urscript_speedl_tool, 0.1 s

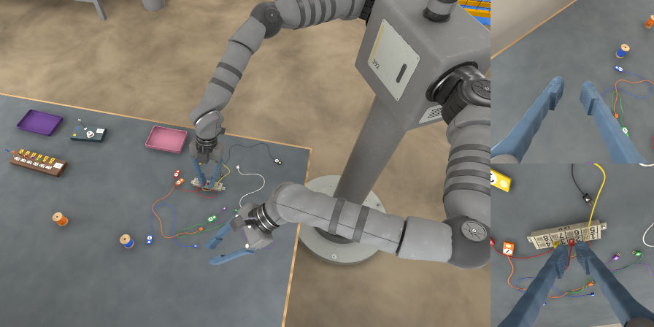R -144 976 561, -8 95 -31, 97 0 -25, 11. L -92 830 277, -73 64 -24, -31 0 95, 25. Camera 1016, -1 84 55, 100 2 0

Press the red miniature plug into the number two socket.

speedl(in_tool([0.005, 0.008, -0.002, 0.00, 0.00, 0.00]), a=5) # right
rq_move(233) # right
speedl(in_tool([0.000, 0.000, 0.000, 0.00, 0.00, 0.00]), a=5) # left
rq_move(204) # left
